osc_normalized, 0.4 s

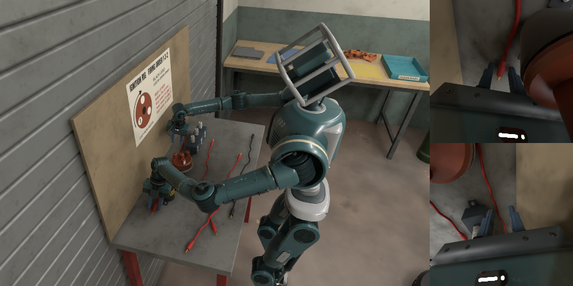R 623 -187 84, 16 -15 -98, 99 8 15, 32. L 587 202 17, 12 24 -96, -99 -7 -14, 32. Base. Camera 139 994 1012, 19 -78 -60, -97 -25 2

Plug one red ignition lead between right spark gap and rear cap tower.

[0.000, 0.000, 0.000, 0.000, 0.000, 0.000, 0.43, -0.003, 0.002, 0.000, 0.000, 0.000, 0.000, 0.99, 0.000, 0.000, 0.000]
